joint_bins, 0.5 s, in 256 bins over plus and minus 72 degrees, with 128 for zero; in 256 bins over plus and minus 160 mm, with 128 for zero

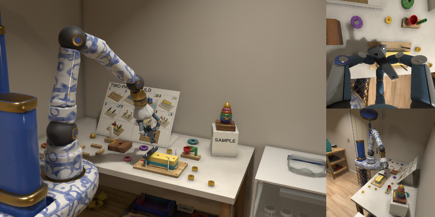R joints -9 5 -39 128 7 30 83, 419 -188 142, 28 -14 -95, -45 -89 0, 27, tips 0 -22 131, 20 12 132, -17 8 131. Torso joints 534. Base. Camera -926 -797 708, 89 36 -29, 39 -92 4

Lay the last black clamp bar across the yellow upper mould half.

156 174 121 78 153 180 137 22 128 128 128 128 128 128 128 128 128 127 128 128 128
